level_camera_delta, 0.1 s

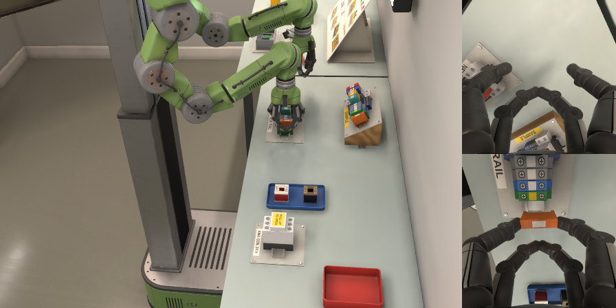R 110 1065 1503, 1 100 -1, 99 -1 -13, 39, tips 18 -27 146, 18 28 146, -18 4 146, -18 -5 146. L 189 1037 1788, -1 100 -1, 76 1 65, 70, tips 19 43 146, 18 -43 146, -18 -5 146, -18 4 145. Base. Camera 1142, -4 62 79, 100 7 0

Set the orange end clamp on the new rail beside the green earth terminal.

R493506507501501500486t500531486i500457479m500458467r500541468 L500499501500500500500t500500500i500500500m500540469r500461470 B500500500
